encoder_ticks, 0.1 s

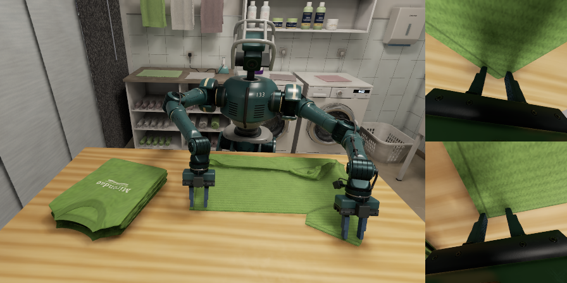R joints 100 14 -113 60 -80 64 -148, 640 -95 21, 27 6 -96, -21 98 0, 37. L joints 82 41 -76 51 73 -77 21, 657 405 21, 30 7 -95, -20 98 1, 37. Torso joints 258. Base. Camera 1283 101 621, -86 -20 -46, -23 97 2
3184,2210,766,2727,1141,2781,365,37,2983,2516,1188,2630,2877,1176,2287,37,258,0,0,2048

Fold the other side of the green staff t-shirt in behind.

3181,2210,765,2726,1139,2778,366,37,2978,2516,1188,2629,2876,1180,2287,37,258,0,0,2048
